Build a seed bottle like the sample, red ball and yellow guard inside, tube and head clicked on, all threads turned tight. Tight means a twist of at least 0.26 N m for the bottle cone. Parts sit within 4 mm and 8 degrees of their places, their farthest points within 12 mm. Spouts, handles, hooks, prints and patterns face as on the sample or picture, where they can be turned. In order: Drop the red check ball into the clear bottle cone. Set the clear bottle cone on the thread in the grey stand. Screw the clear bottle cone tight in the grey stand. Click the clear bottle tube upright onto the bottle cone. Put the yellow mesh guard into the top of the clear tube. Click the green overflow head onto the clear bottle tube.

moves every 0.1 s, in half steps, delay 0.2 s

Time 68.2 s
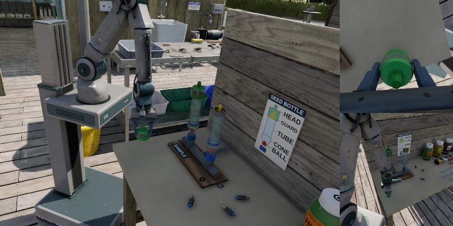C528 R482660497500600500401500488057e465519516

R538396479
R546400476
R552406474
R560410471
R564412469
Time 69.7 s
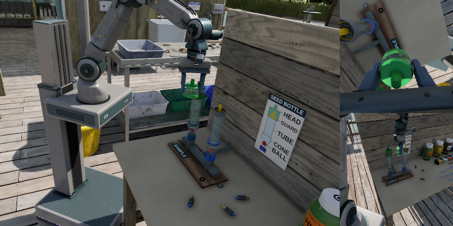C528 R531594473499600500401499488057e462515528

R593486455
R581508460
R556526474
R529532486
R510522497
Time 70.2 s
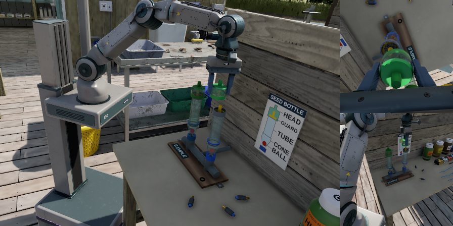C528 R554591462499600500401499488057e482533516

R502508500
hold
hold
R500516500
R500532500
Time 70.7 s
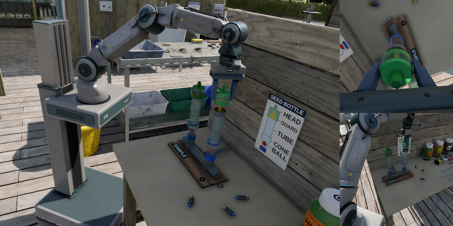C528 R556595461500600500401500488057e485537514

R500540500
R500534498e509508509
R500530500e509508507
R500526500
R500524500
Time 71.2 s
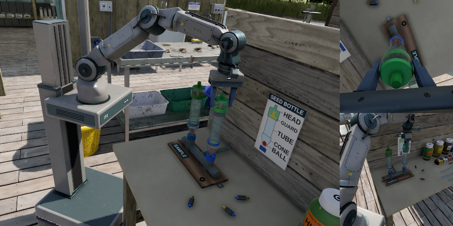C528 R556603460500600500401500488057e486538515

R500528500
R500534500
R500538500
R500532500
hold
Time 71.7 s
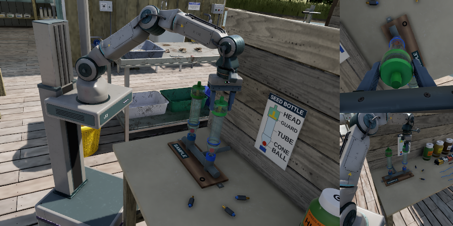C528 R556606461501600499401501488057e486538515

hold
R500518500
R500508500
R500500500
R500498500500500502525
R500496500
hold
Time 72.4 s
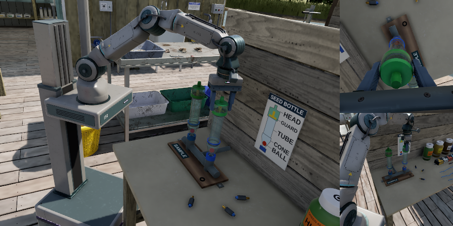C528 R556606460500600500401500488057e486538515

hold
R500498500
R500484500
R498464500
R496438500
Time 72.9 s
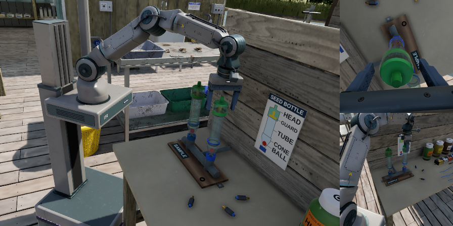C528 R556605460500600500401500488082e487538515

R490422505
R473416514
R454422524
R436440533
R431458537502500500500
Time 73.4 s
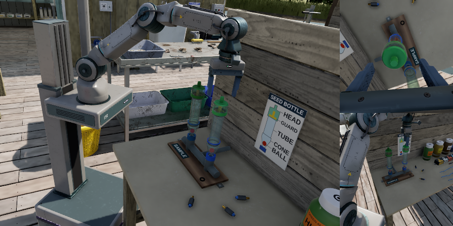C528 R554590462500600500401500488082e483534515

R442476531
R458488521
R479496510
hold
R500500500
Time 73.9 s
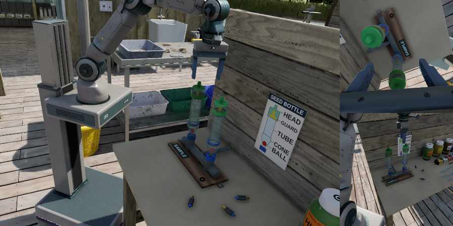C528 R539579469500600500401500488082e469520524

hold
hold
hold
hold
hold
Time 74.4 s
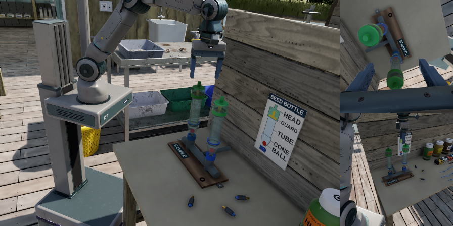C528 R538579470500600500401500488082e468520524

hold
hold
hold
hold
hold
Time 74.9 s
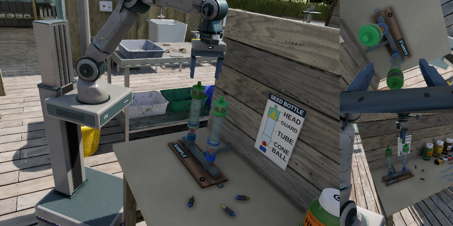C528 R538579470500600500401500488082e468520524

hold
hold
hold
hold
hold
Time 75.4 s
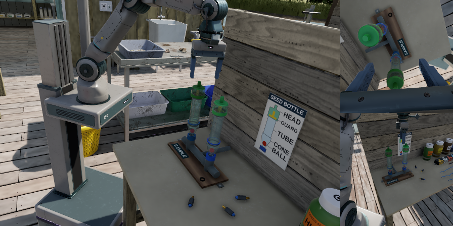C528 R538579470500600500401500488082e468520524

done
